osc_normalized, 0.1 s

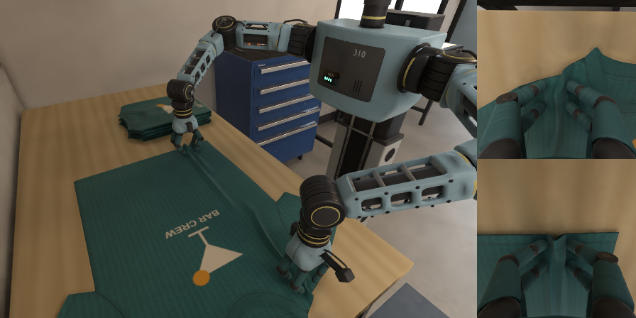R 507 -311 17, 0 0 -100, -100 0 0, 27, tips 19 -21 131, 19 22 131, -19 22 131, -19 -23 131. L 508 287 16, 0 0 -100, 100 0 0, 26, tips 19 21 131, 19 -21 131, -19 -24 131, -19 23 131. Base. Camera 795 478 546, -44 -69 -58, -84 54 0

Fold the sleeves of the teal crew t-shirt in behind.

[0.000, 0.000, 0.000, 0.000, 0.000, 0.000, 0.68, 0.000, 0.008, 0.000, 0.000, -0.008, 0.000, 0.000, -0.008, 0.000, 0.000, 0.008, 0.000, 0.000, 0.000, 0.000, 0.000, 0.000, 0.000, 0.71, 0.000, -0.008, 0.000, 0.000, 0.008, 0.000, 0.000, 0.008, 0.000, 0.000, -0.008, 0.000, 0.000, 0.000, 0.000]
